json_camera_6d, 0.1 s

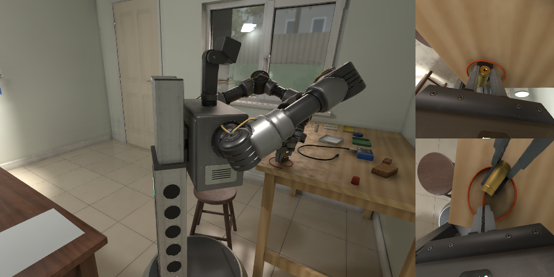R 347 101 1063, 2 80 60, 99 7 -12, 3. L 412 73 1126, -35 93 8, 56 28 -78, 25. Base. Camera 459, 3 -95 -32
{"right": {"position": [0.347, 0.101, 1.063], "rotation": [0.135, -0.601, 0.788, 0.991, 0.067, -0.119], "gripper": 0.003}, "left": {"position": [0.412, 0.073, 1.126], "rotation": [0.752, 0.223, 0.621, 0.561, 0.279, -0.779], "gripper": 0.025}, "base": [0.000, 0.000, 0.000]}

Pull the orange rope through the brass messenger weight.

{"right": {"position": [0.344, 0.095, 1.070], "rotation": [0.391, -0.557, 0.733, 0.915, 0.153, -0.373], "gripper": 0.000}, "left": {"position": [0.412, 0.073, 1.126], "rotation": [0.751, 0.223, 0.621, 0.561, 0.279, -0.779], "gripper": 0.000}, "base": [0.000, 0.000, 0.000]}
